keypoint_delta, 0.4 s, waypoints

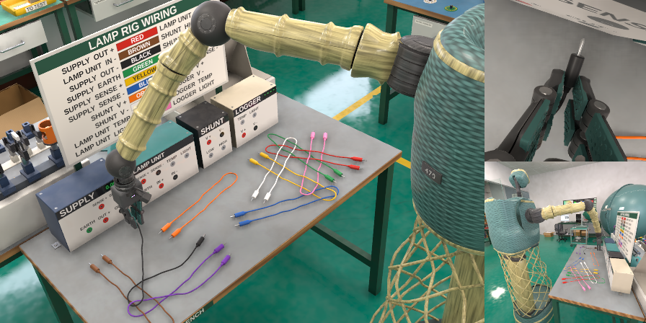R -438 1233 1308, -4 100 5, 73 -1 69, 13. Base. Camera 2064, -5 62 78, 100 8 0

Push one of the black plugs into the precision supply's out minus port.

R489499511508500511491500493 B500500500
